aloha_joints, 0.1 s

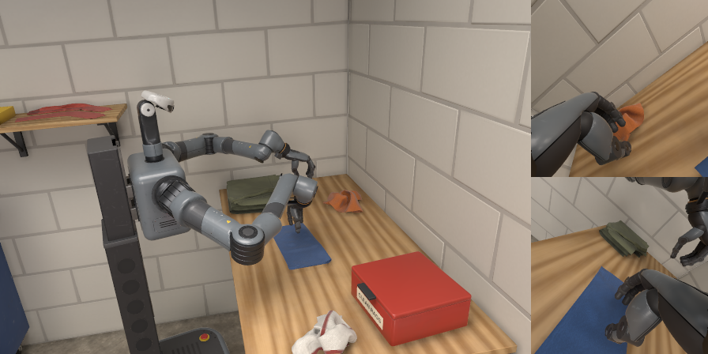R joints 37 70 -33 119 99 -67 -32, 507 -165 86, 0 0 -100, 18 98 0, 46, tips 17 16 124, 26 78 125, 6 78 124, -15 78 121. L joints 71 51 -64 108 44 -70 66, 654 39 184, 17 -3 -98, -97 18 -17, 26, tips 17 -25 123, 25 -68 124, 6 -68 124, -14 -68 121. Torso joints 567. Base. Camera -79 -1425 844, 33 87 -37, 92 -38 -6
[1.247, 0.893, -1.111, 1.882, 0.767, -1.226, 1.146, 0.27, 0.017, -0.025, 0.123, 0.025, -0.068, 0.124, 0.006, -0.068, 0.124, -0.014, -0.068, 0.121, 0.647, 1.221, -0.573, 2.072, 1.727, -1.172, -0.566, 0.48, 0.017, 0.016, 0.124, 0.026, 0.078, 0.125, 0.006, 0.078, 0.124, -0.015, 0.078, 0.121, 0.567, 0.000, 0.000, 0.000]

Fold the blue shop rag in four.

[1.247, 0.893, -1.111, 1.882, 0.767, -1.227, 1.146, 0.27, 0.016, -0.025, 0.123, 0.026, -0.068, 0.124, 0.006, -0.068, 0.124, -0.015, -0.068, 0.121, 0.640, 1.217, -0.577, 2.069, 1.720, -1.165, -0.571, 0.48, 0.017, 0.015, 0.124, 0.027, 0.078, 0.125, 0.006, 0.078, 0.124, -0.015, 0.078, 0.121, 0.567, 0.000, 0.000, 0.000]
